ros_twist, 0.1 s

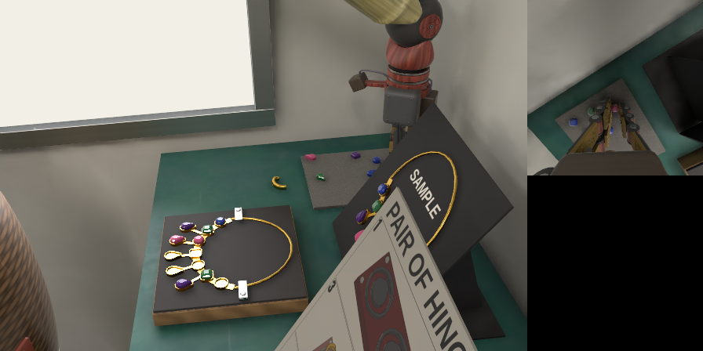R 628 501 26, 0 0 -100, -14 -99 0, 14. Camera 660 -314 567, -27 79 -55, 96 29 -6

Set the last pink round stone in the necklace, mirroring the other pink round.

twist: {linear: {x: 0.004, y: 0.001, z: 0.067}, angular: {x: 0.00, y: 0.00, z: 0.00}}
gripper: {position: 0.011}
